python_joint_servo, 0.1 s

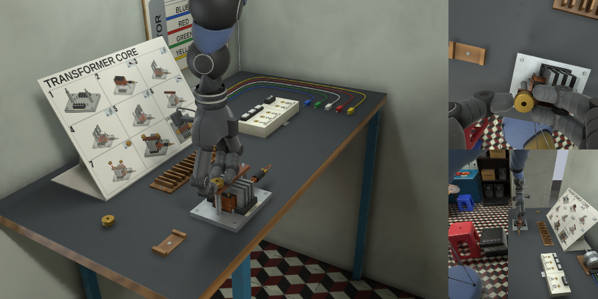R joints -28 128 7 128 -50 12 -77, 551 -478 899, 0 0 -100, -75 -67 0, 22, tips 0 -23 158, 15 21 160, -15 21 160. Torso joints 620. Camera 833 262 1390, -34 -82 -46, -92 40 -5
arm.servo_j([-0.486, 2.241, 0.130, 2.229, -0.873, 0.206, -1.352])
arm.gripper.move(0.022)
arm.move_thumb(0.000, -0.023, 0.158)
arm.move_index(0.015, 0.021, 0.160)
arm.move_middle(-0.015, 0.021, 0.160)
torso.move(0.620)

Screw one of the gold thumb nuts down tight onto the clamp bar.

arm.servo_j([-0.479, 2.262, 0.105, 2.230, -0.838, 0.215, -1.780])
